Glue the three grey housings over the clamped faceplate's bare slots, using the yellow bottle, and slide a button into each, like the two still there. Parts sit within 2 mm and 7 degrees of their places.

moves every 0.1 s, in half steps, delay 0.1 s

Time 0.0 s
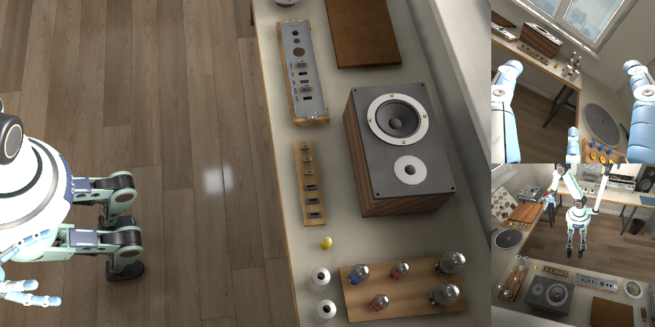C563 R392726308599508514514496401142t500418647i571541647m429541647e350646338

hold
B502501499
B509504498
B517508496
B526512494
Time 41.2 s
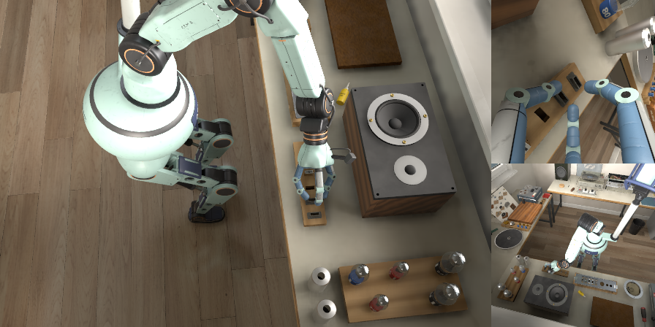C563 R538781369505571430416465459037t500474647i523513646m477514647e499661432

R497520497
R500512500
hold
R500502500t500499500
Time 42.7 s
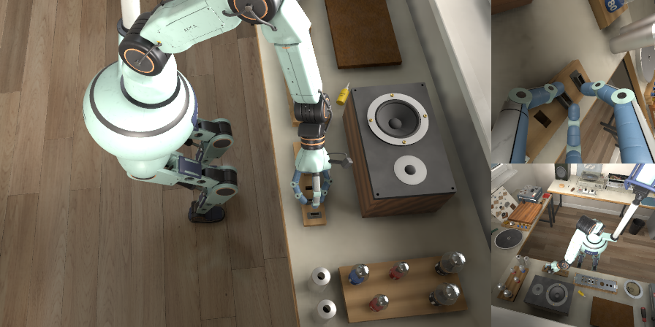C563 R537785368505570429416465459030t500477646i518511646m479514647e501664431

R500450511
R501436528
R500442550
R502452580
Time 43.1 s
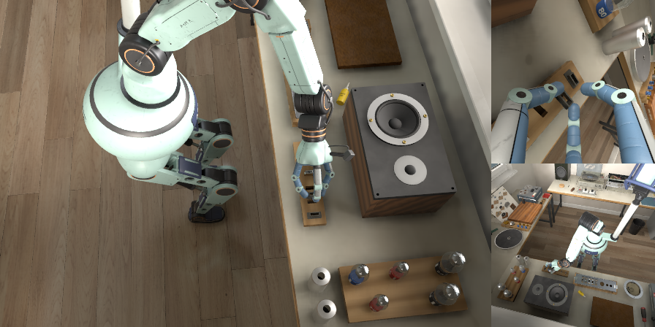C563 R537777371505571429416465459030t500477646i518511645m479514647e496658435

R502466606502502499500
R501480624
R500492631
R501498634503500501500
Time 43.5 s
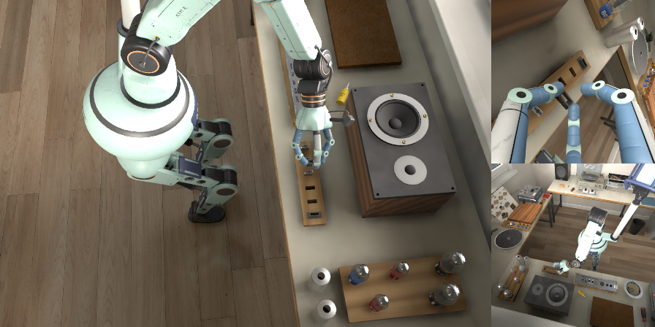C563 R537769392505571430415466459030t500477646i518511645m479514647e490651446

R500500637
R499502635502500499500
R500502637
R502504636
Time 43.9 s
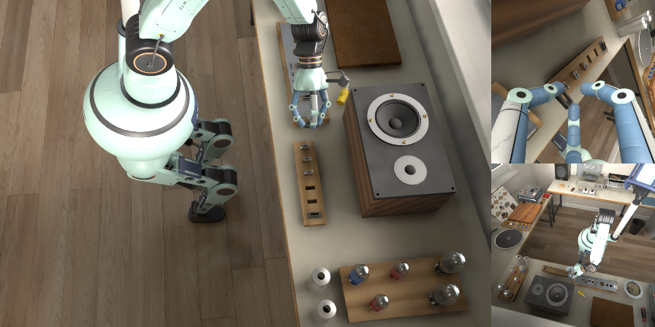C563 R537769421505572431415466459030t500477646i518511645m479514647e488650458

R501506634
R502514627502500499500
R501526615504500498500
R500538585
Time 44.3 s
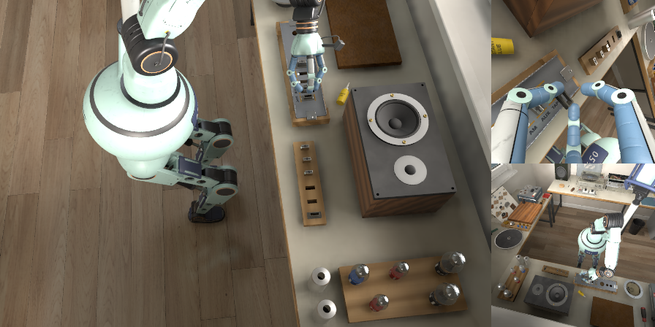C563 R537769447506572431415467458030t500477646i518511645m479514647e490654471

R501544552
R501540523
R501528506
R500516500
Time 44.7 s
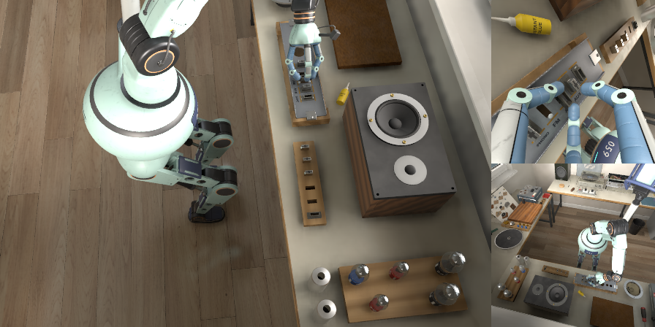C563 R537777463506573432415467458030t500477646i518511645m479514647e494660479

hold
hold
hold
hold
R498504501
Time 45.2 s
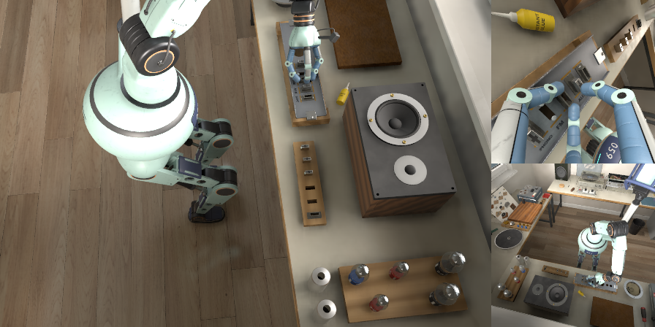C563 R537780463506573432415468458030t500477646i518511645m479514647e495662479

R498506501497500499500
R498510501
R500508500
R500504500
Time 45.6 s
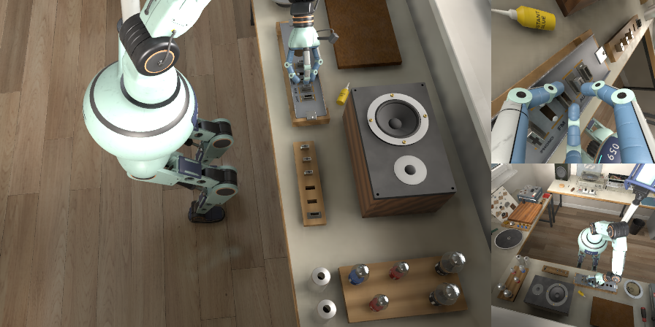C563 R537781463506572431415468458030t500477646i518511645m479514647e496663480

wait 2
R499500498
Rt500499500i502501500m501497499
Rt500497500i504502501m499499500
R500500500t500497500i505503501m498499500
Rt500497500i504502501m497500500
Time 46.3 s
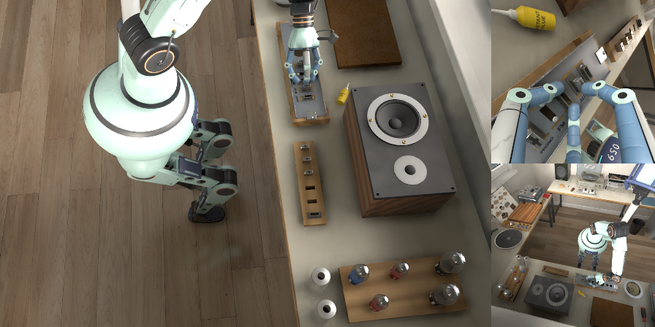C563 R537781463506572431415468458030t500477646i518511645m479514647e496663480

Rt500497501
Rt500497501
R500498500m498500500
R499482498t500497501
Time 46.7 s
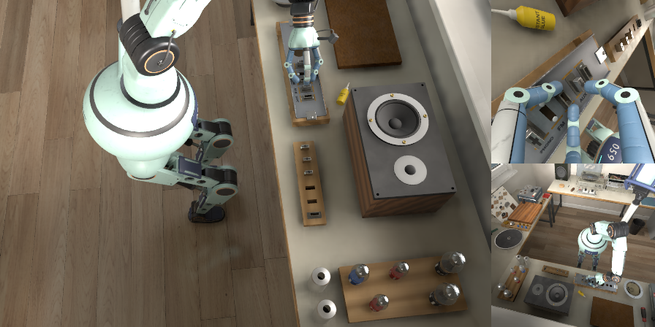C563 R537781463506572431415468458036t500475646i523513646m478513646e496663480

R499466494
R501464476t500501500m501500500
R504468453m501500500
R505476421
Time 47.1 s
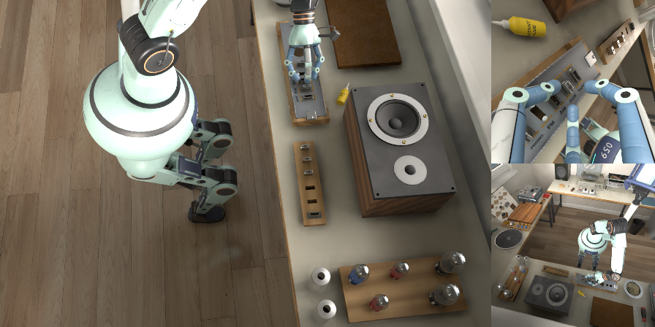C563 R537775460506572431415468458038t500473647i523513647m477513647e493659477

R503484396
R505490380499500503500
R505496376
R505500376
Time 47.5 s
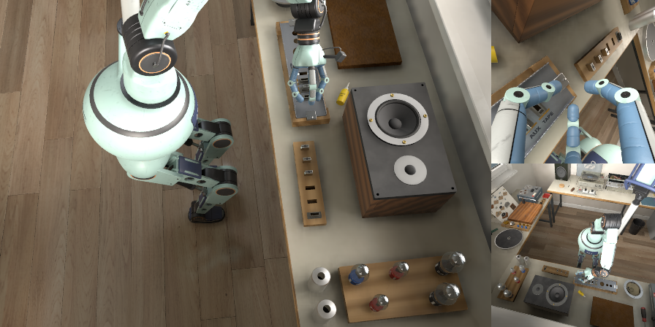C563 R538772436505572431415467458037t500473647i523513647m477513646e491654466

R505500374
R505500376
R505500374498500501500
R505500374
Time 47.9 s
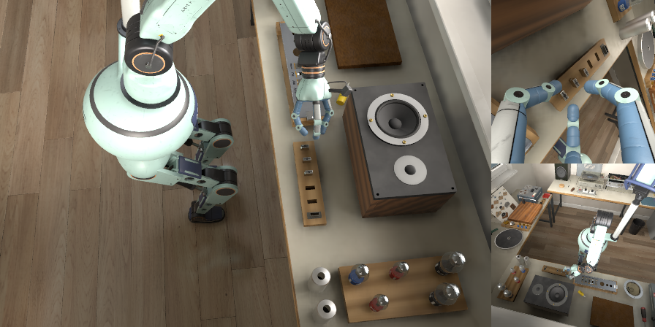C563 R539772409505572431415466459037t500474647i523513647m477513646e492652454

R507500373
R506502371
R507504373498500501500
R505512380
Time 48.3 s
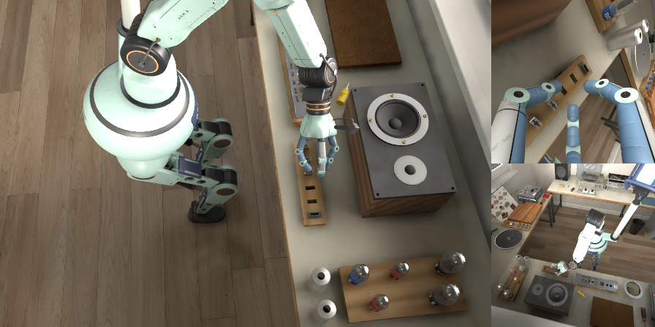C563 R540772382504572431416466459037t500474647i523513647m477513646e493654442

R504518394
R504524424497498499500
R503526457
R504518483
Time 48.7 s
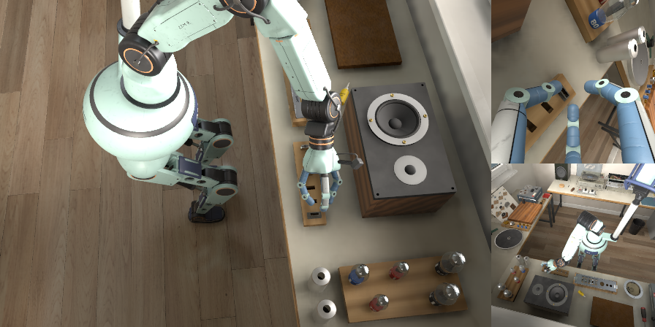C563 R541776362504571430416465459037t500474647i523513647m477513646e496659431

hold
R500500500
hold
R499502498
R492512492
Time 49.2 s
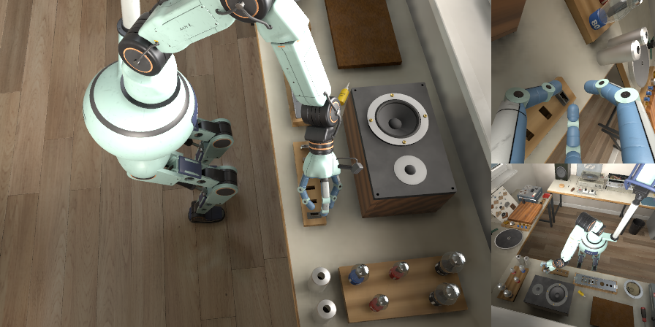C563 R541777361505571430416465459037t500474647i523513647m477513646e498661429

R486522487
R486526487
R487526490
R493522494
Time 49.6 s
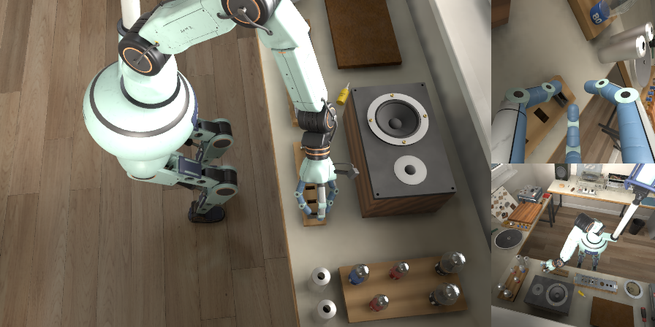C563 R539781358505571430416465459037t500474647i523513647m477513646e499663427

R497520499
R500512500
hold
hold
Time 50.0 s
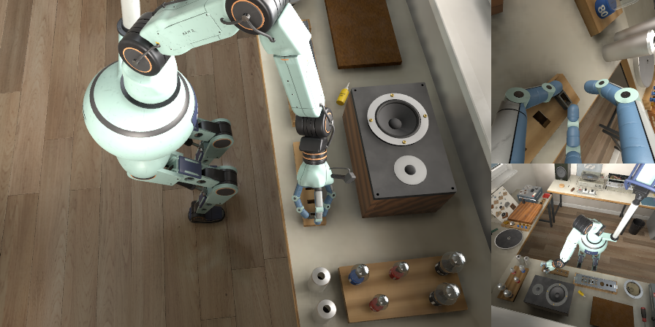C563 R538785358505571429416465459036t500475647i523513647m477513646e500665426

Rt500504500i496498500m504497500
R500504500
Rt500504500i496497500m501499500
Rt500502499i498498499m503497498
Ri498499499m504497498
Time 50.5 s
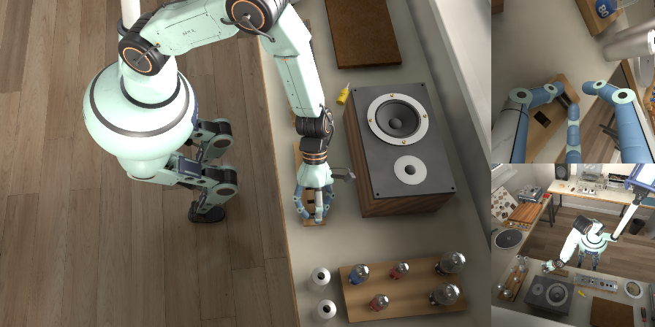C563 R538785358505571430416465459031t500477647i519511647m478514647e501665426

hold
R498502501i499500499
hold
hold
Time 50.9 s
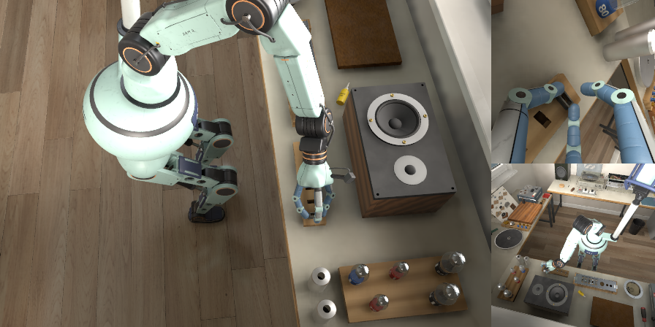C563 R538785358505571430416465459030t500477646i518510645m479514647e501665426

R500476504
R500450511
R500436530
R499440553
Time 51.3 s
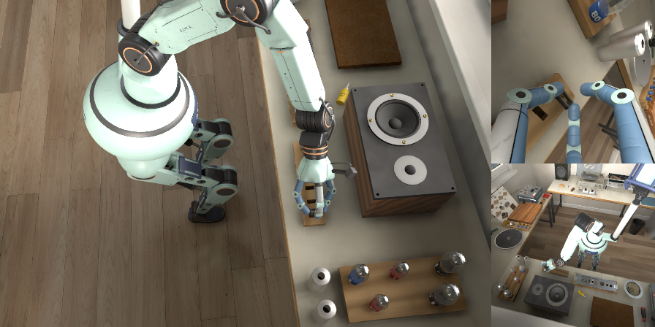C563 R538779360505571430416465459029t500477646i517510645m479514647e498662428

R501450584
R500464611
R499480629
R499492635502502499500
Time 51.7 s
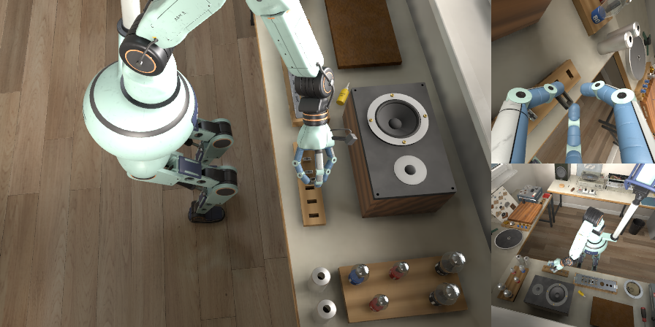C563 R538769380505571430416465459029t500477646i517510645m479514647e491653439

R499500635
R499502635
R499502635
R497500636
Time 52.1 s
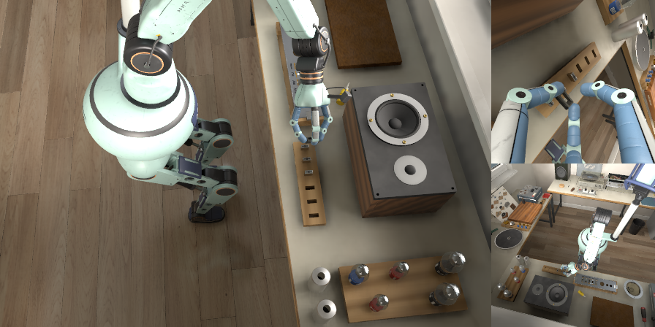C563 R537769406505571430415466459029t500477646i517510645m479514647e489650452

R499500640503500501500
R500502637
R499504635502500499500
R498506638
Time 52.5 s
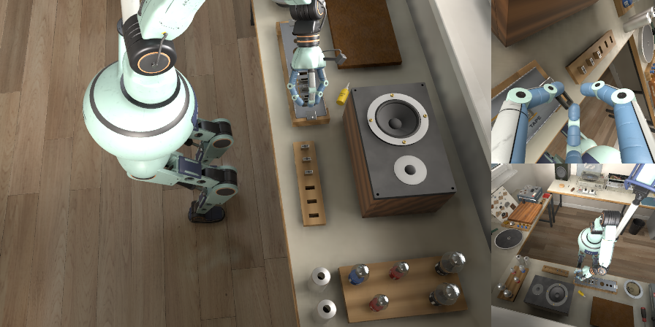C563 R537768435505572431416466458029t500477646i517510645m479514647e489651464

R498514633502502499500
R500526622
R500538591
R501544554502500499500
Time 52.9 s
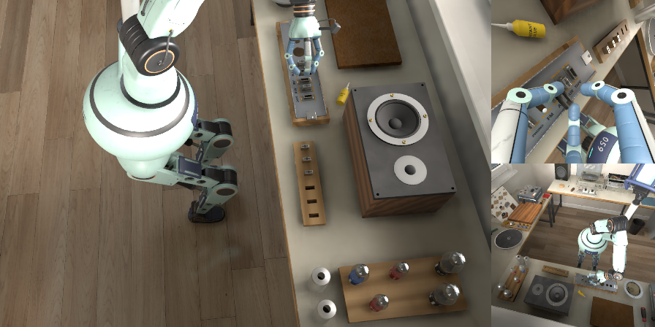C563 R536772466506572431415467459029t500477646i517510645m479514647e491657477

R501540523
R501532506
R501516502
hold
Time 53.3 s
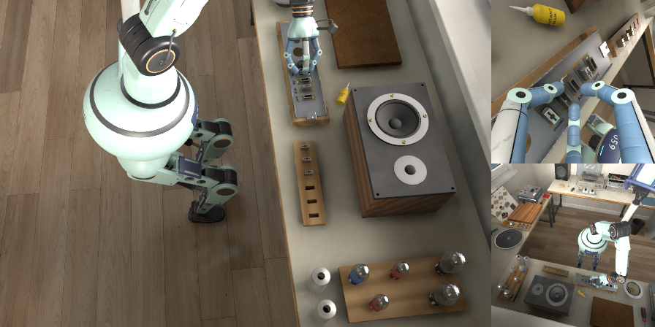C563 R536780471506572431415467459029t500477646i517510645m479514647e495663483

R500500500
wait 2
R500502500
R497506499498498501500
R497510499
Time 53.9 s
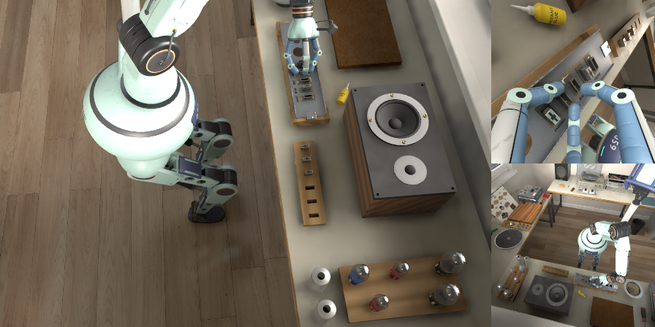C563 R536780471506573432415468458029t500477646i517510645m479514647e495663483

R500510500
R500508500
R500504500
R500500500
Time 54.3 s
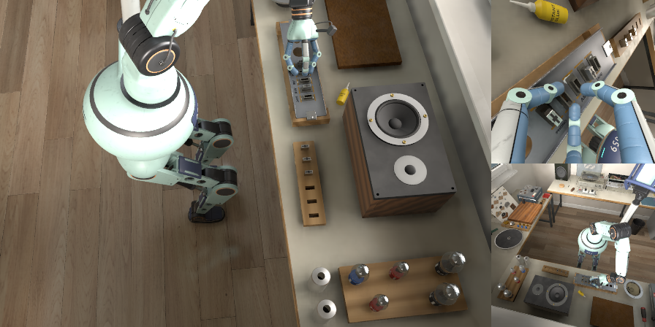C563 R536782471506572431415467458029t500477646i517510645m480514647e496664484

hold
hold
hold
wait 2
R500498500i501500500
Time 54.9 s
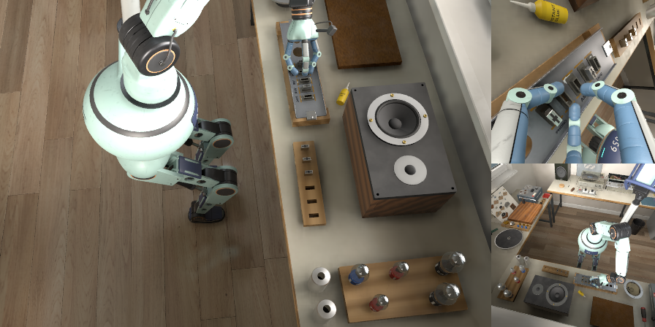C563 R536781471506572431415467458029t500477646i517510645m480514647e496664484

Rt500500499i502501501m501497499
R500498500t500498500i504502501m498498499
Rt500497500i505503501m497499500
Rt500497501
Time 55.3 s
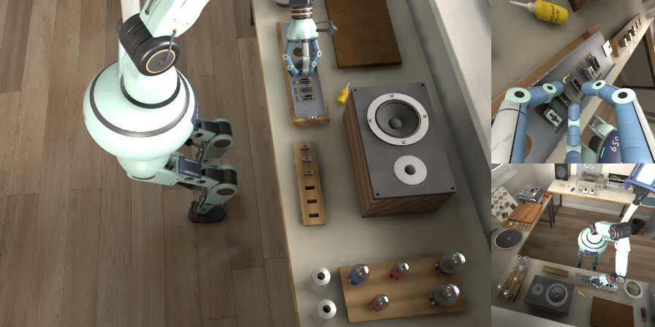C563 R536781471506572431415467458032t500476646i520511646m479513646e496664484

hold
hold
R499482498t500501500m501500500
R499466494t500503499i496498499m504498499
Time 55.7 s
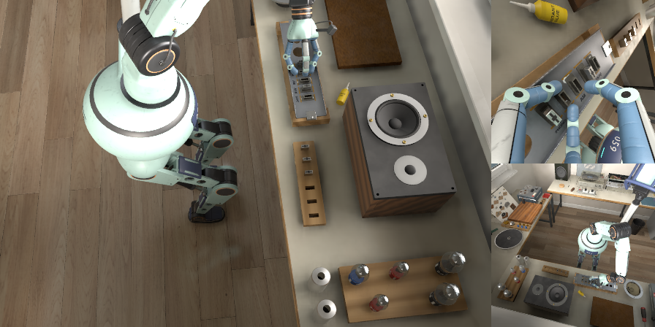C563 R536781471506572431415467458037t500474647i523513646m477513646e496664484

R499462478t500504499
R501470456t500500501i501500500m500500501
R504476424t500499501i501501501m499501501
R504482398498500501500
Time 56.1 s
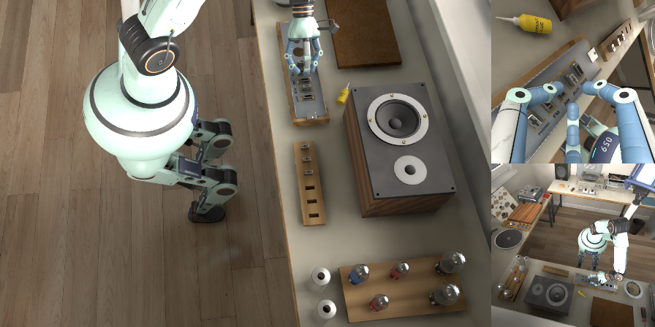C563 R536773464506572431416467458032t500476647i521512646m479512646e492658479

R503490385i500500501
R503496381498500501500
R504498377498500501500
R504502378498500501500
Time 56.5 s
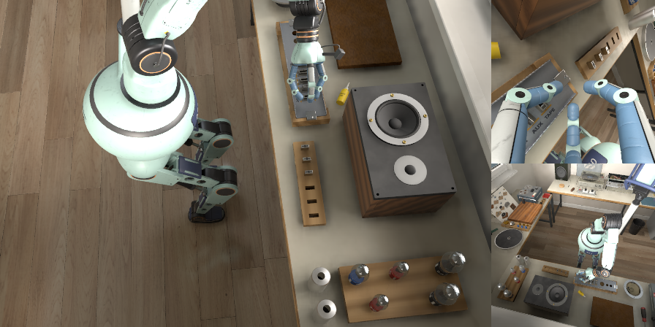C563 R537772438505572431416466458034t500475647i522513647m479512647e491654467

R504508383498500501500
R503514394498500501500
R501520426498500501500
R501524456
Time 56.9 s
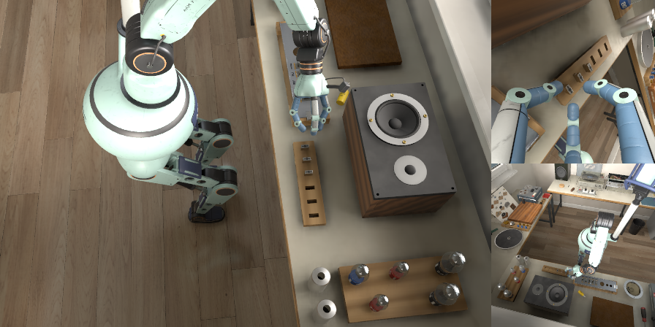C563 R538773416505571430416465459034t500475647i522512647m479513647e492653456

R500516480
hold
R501500502
hold
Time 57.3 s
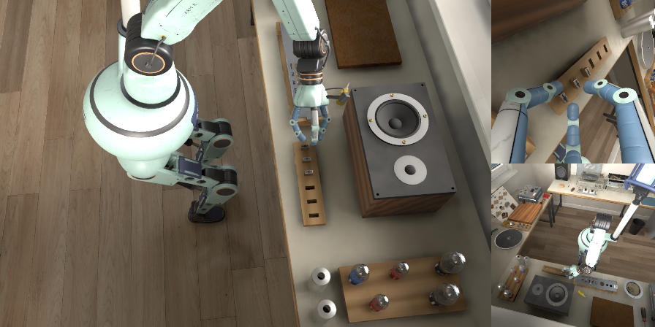C563 R538776410505571430416465459034t500475647i522512647m479513647e495655454

hold
hold
R491512493
R484524487
R484526487500502500500
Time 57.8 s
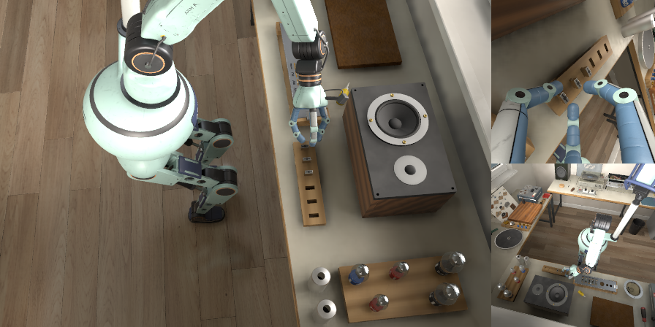C563 R537778410505571430416465459034t500475647i522512647m479513647e496656454

R487526490
R493524494
R497520499
R500512500
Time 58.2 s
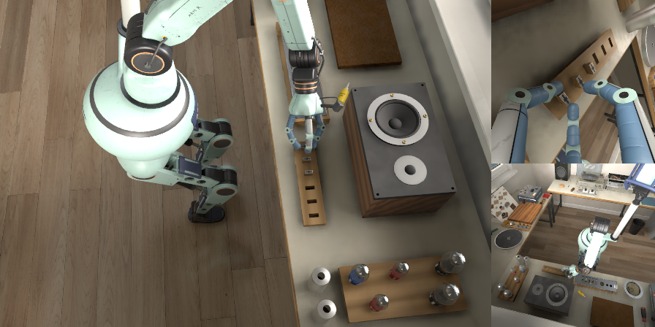C563 R535783408504571429415465460034t500475647i522512647m479513647e499659453

R500504500
hold
Rt500506500i495497500m505497500
hold
R501502502t500503500i497499500m502498500
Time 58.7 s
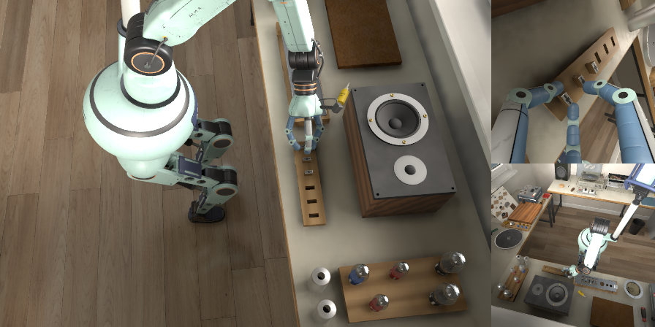C563 R535784408504571430415465460029t500478647i520511647m480512647e500660453

Rt500504498i495497498m505497498
Rt500504498i495497497m505496497
Rt500505498m506496497
Ri497498499
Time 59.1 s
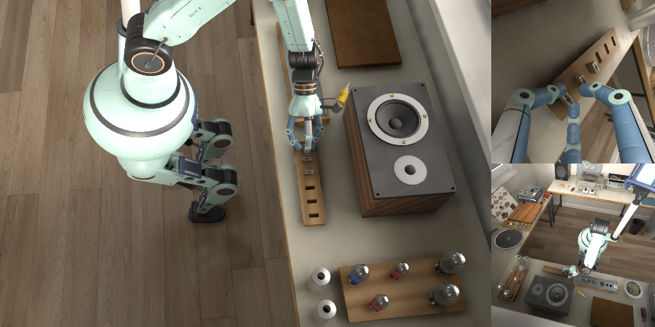C563 R535785408504571430415465460021t500481646i514508645m484511646e500660453

hold
Rm503495498
hold
hold
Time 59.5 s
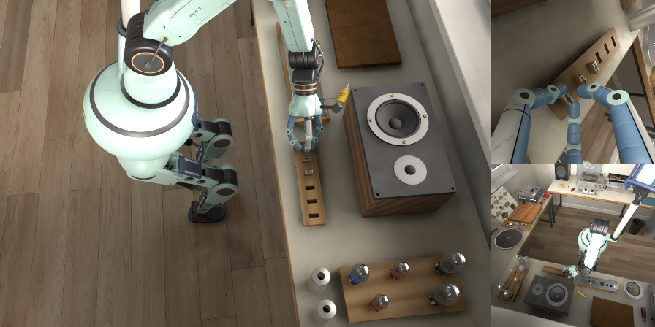C563 R535785408504571430415465460019t500481646i512507644m484511646e500660453

R500478500
R502452504
R501428513
R502420525
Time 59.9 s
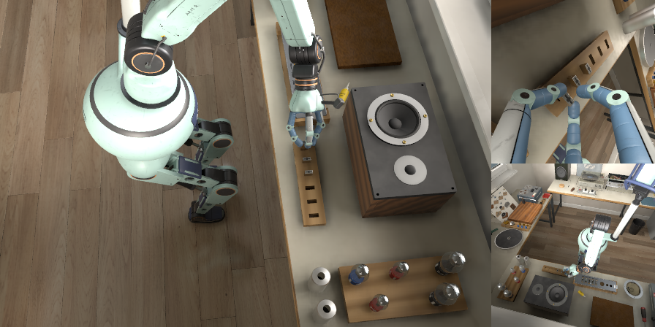C563 R535778409504571430415465460019t500481646i512507644m484511646e496657453

R504428546
R508444569498498501500
R511466596
R512486614
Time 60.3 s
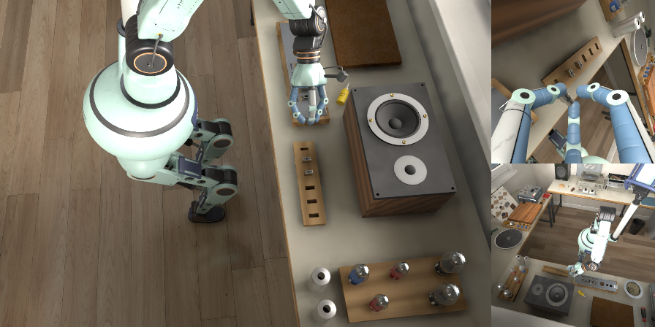C563 R536763421505571429416465459019t500481646i512507644m484511646e485648457

R512508619501500502500
R512524608501498502500
R507538577
R505544541
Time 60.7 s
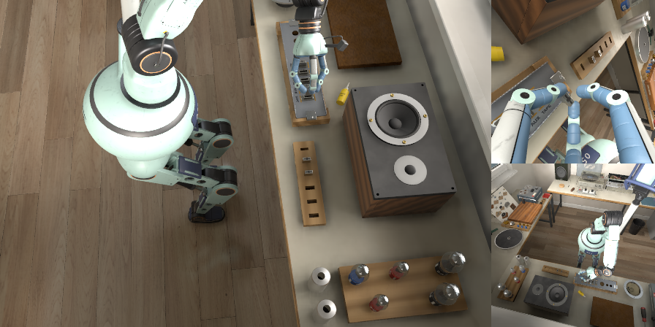C563 R538766445505571429417464458019t500481646i512507644m484511646e488651467

R503540516m503494499
R500530504
R500516500
R500506500
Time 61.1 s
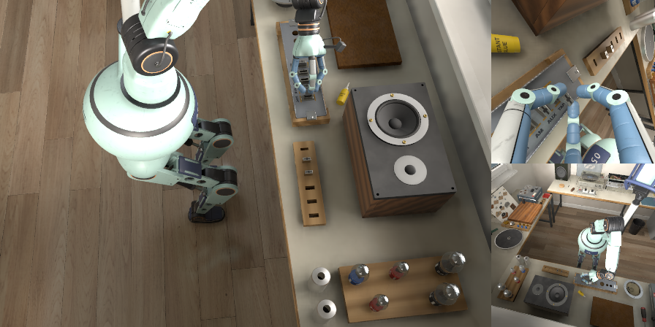C563 R539773449505571429416464458019t500481646i512507644m483510647e493657471

hold
hold
hold
R502502499503502503500
R504506498504502505500
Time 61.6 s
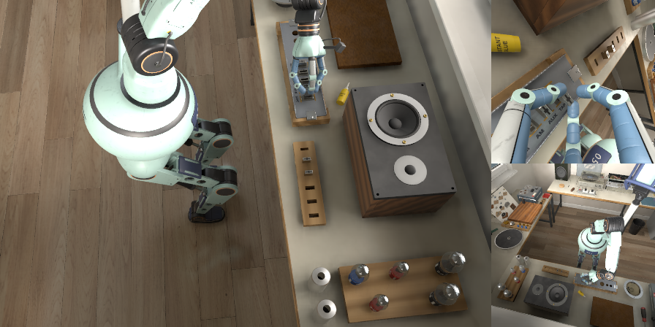C563 R539774449505571430417464458019t500481646i512507644m483510647e493657471

R504506498504502505500
R500506500
R500506500
R500506500
